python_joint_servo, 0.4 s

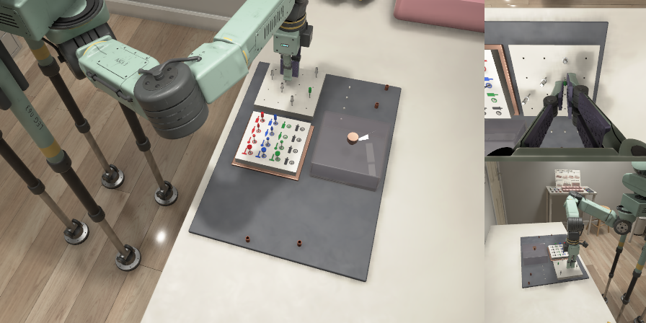R joints 32 108 -85 116 -72 87 -101, 605 206 840, 0 0 -100, -9 100 0, 5. Torso joints 563. Base. Camera 856 -524 1628, -27 48 -83, 92 40 -6
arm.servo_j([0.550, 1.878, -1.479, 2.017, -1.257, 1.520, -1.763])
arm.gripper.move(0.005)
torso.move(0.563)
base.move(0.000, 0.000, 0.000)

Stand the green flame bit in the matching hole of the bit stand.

arm.servo_j([0.562, 1.904, -1.431, 1.997, -1.214, 1.557, -1.780])
arm.gripper.move(0.000)
